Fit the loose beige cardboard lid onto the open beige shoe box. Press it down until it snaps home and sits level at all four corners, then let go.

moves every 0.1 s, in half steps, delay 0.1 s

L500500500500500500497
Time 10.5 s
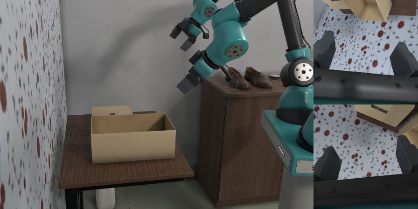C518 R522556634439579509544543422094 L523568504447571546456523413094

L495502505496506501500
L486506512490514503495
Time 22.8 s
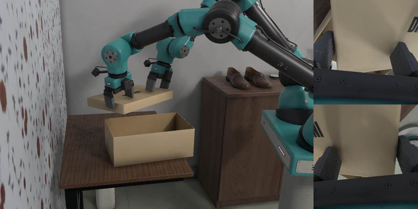C518 R501604591475596487561527575094 L465601549505597522566480572094

R547504410496532501500 L507504465500534498500
R539504419496530501500 L506504471500530498500
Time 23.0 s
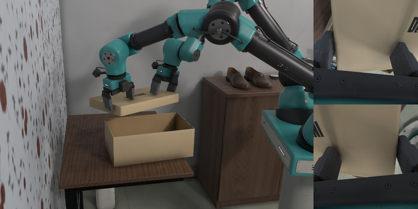C518 R507604581473596489570527566094 L465601544508598520575481564094

R535506424496528499500 L508506474500528498500
R530506431496524499500 L509508476500526498500
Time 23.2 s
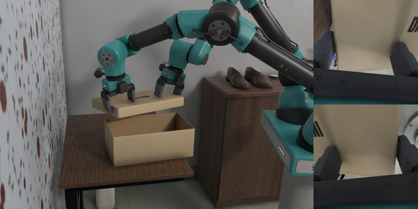C518 R512605573472596492577527558094 L466602541510598519581481555094

R527506433496522501500 L511508476500524498500
R527508435498522500500 L511510478500524498500
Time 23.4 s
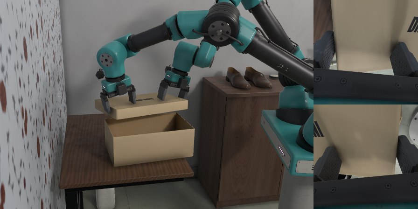C518 R515606566472596493582527550094 L466602539512598517586481547094

R525510436498522500500 L511512478500524498500
R521514438498522500500 L511516480500522498500
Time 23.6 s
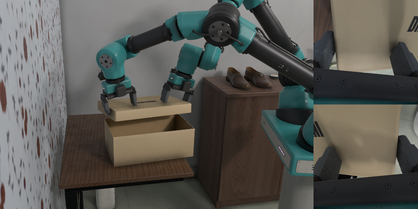C518 R518607559472596495586527543094 L467603536514598516590481540094

R520514444498520502500 L511516482500520498500
R514512457498514502500 L508514487500514498500
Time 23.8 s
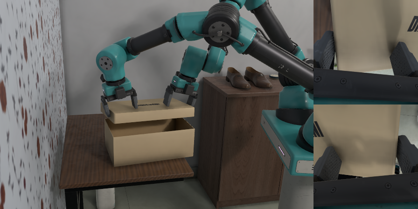C518 R521608553472596497589527536094 L468605534515598514593481532094

R506506475498508500500 L507508493500508498500
hold
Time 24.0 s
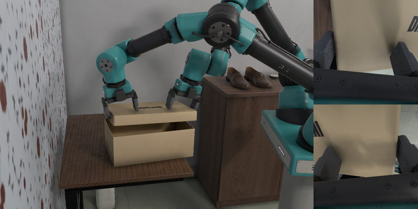C518 R522610549472596498591527532094 L469607533516598513594480528094

hold
R496500499
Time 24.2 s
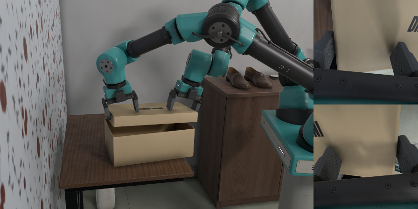C518 R523610549472596498591527531094 L469607533516598513594481528094

R496500499500500502500 L502502500
R494506499503500504500 L502508500504500501500
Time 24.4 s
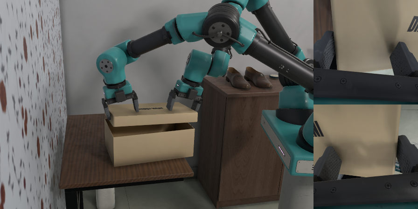C518 R523610549472596498591527531094 L469607533516598513594481528094

R490512498507500503500 L502514500506500501500
R490518498 L502520500
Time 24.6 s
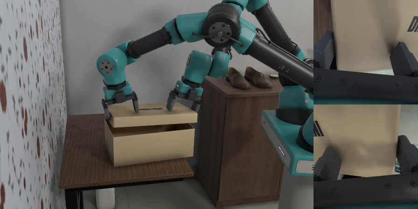C518 R522611548471596501591527532094 L468608533515598515594481527094

R491520495 L502524500
R491514491 L501518496502502498500
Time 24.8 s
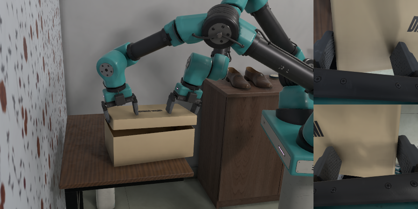C518 R522613548471596501591527532094 L468610532515598515594481527094

R488508488 L499510490
R488504488500500502500 L499508490502500498500
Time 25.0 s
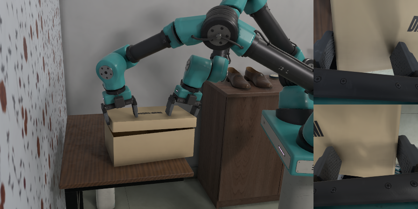C518 R521615547471596501591527532094 L468611531515598516594481527094

R488504490502500502500 L499512492504500497500
R491506491502500502500 L501516496504500497500
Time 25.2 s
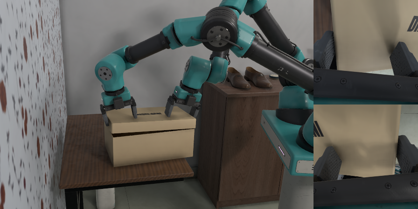C518 R521615546471596502591526532094 L467612530515597517594481527094

R493510495504500501500 L504518497506500497500
R493512497504500501500 L506520499506500497500
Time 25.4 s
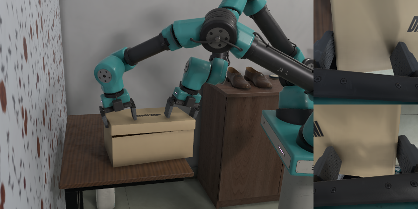C518 R521616546472596504591525532094 L467614530515597518594480526094

R493512497504500501500 L504520499506500497500
R493512497506500499500 L504520501507502495500
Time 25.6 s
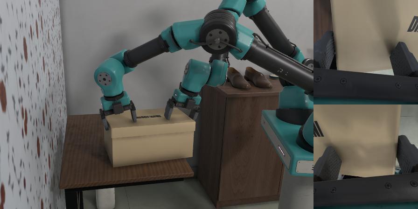C518 R521618546472596506591525533094 L467616530516597520594479526094

R493512497506500499500 L504522501507500495500
L506516501
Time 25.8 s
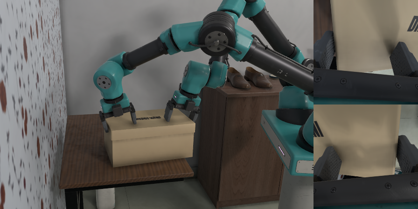C518 R521619545473596508591523533094 L467618530517596523594478525094

hold
hold
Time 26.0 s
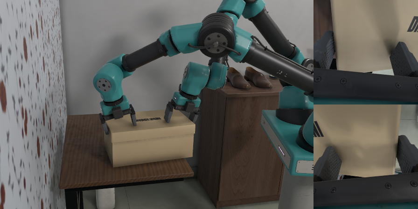C518 R521620546473596508592522533094 L467619530517596523594478526094

hold
R478500499 L488504504
R460502502 L475504506
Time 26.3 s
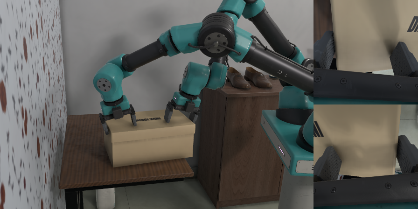C518 R520620546473596508592522534094 L467619530517596523594478526094

R454502503 L471506506
R460502502 L477508507
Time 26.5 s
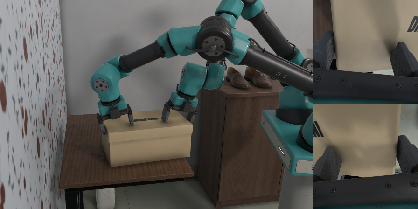C518 R516620546473596508592522534094 L463619530516596523594478526094

R472512500 L487516506
R484518498 L499520504
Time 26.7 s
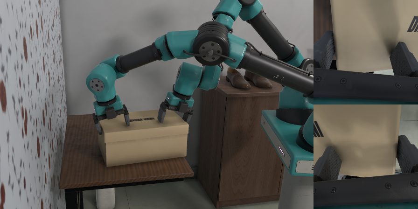C518 R513621546474596509592522533094 L460620530516596523594478526094

R490516498 L507520503
R491516497 L507520503
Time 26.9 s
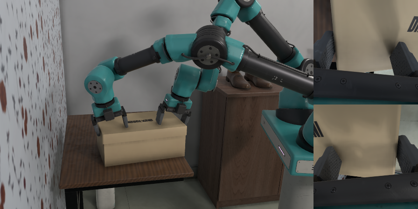C518 R513623546473596509592522533094 L459622530516596523594478526094

R491516497 L507520503
R491520497 L509522503
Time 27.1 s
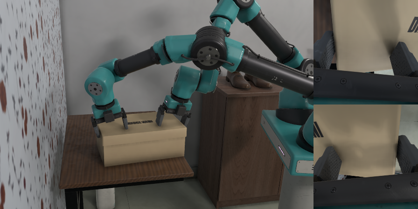C518 R513624546473596509592522533094 L459623530516596523594478526094

L509522503
hold
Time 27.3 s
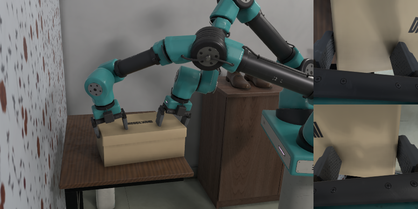C518 R513624546473596508592523533094 L459623530516596523594478526094

hold
R492512499 L509512505
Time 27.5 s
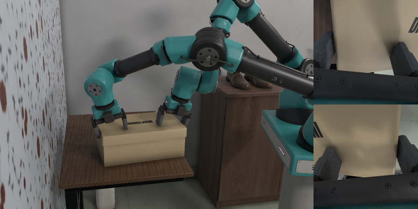C518 R513624546473596508591523533094 L459623530517596523594478526094

R492504499 L509504505
R491496497 L509496503
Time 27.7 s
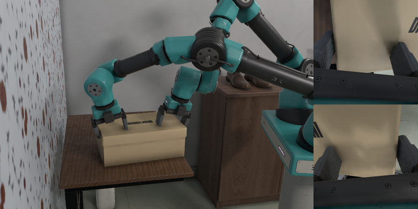C518 R513624546473596508591523533094 L459623530517596523594477526094

R491490497 L507490503
R490490498 L507490503
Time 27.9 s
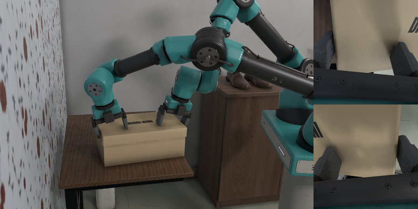C518 R513623546473596508591523533094 L459622530517596523594477526094

hold
hold
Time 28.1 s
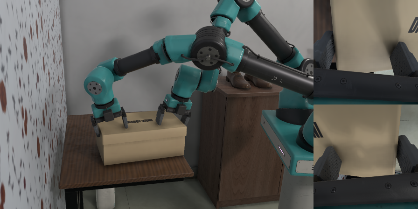C518 R513622546473596508591523533094 L459621530517596523594478526094

hold
R496504501 L505506503
R502508502 L498510502
